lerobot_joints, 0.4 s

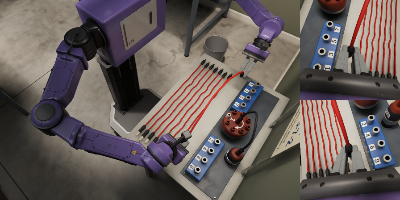R joints 84 62 88 90 106 75 -90, 548 -214 134, 5 67 -74, 100 -7 0, 14. L joints 74 63 102 92 98 78 -87, 544 221 134, 6 -67 -74, -100 -10 1, 14. Torso joints 781. Base. Camera 645 -455 867, -37 34 -86, 73 69 -4
{"right_j1.pos": 84.1, "right_j2.pos": 61.7, "right_j3.pos": 88.4, "right_j4.pos": 90.1, "right_j5.pos": 105.6, "right_j6.pos": 74.7, "right_j7.pos": -90.5, "right_grip.pos": 15, "left_j1.pos": 73.6, "left_j2.pos": 62.9, "left_j3.pos": 101.9, "left_j4.pos": 91.6, "left_j5.pos": 98.0, "left_j6.pos": 78.4, "left_j7.pos": -87.4, "left_grip.pos": 15, "t1.pos": 781.5, "forward.pos": 0.0, "left.pos": 0.0, "turn_left.pos": 0.0}

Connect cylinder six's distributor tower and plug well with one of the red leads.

{"right_j1.pos": 72.2, "right_j2.pos": 77.3, "right_j3.pos": 93.7, "right_j4.pos": 109.4, "right_j5.pos": 125.0, "right_j6.pos": 29.2, "right_j7.pos": -65.2, "right_grip.pos": 0, "left_j1.pos": 62.7, "left_j2.pos": 55.5, "left_j3.pos": 112.4, "left_j4.pos": 88.1, "left_j5.pos": 114.7, "left_j6.pos": 54.7, "left_j7.pos": -78.8, "left_grip.pos": 0, "t1.pos": 783.4, "forward.pos": 0.0, "left.pos": 0.0, "turn_left.pos": 0.0}
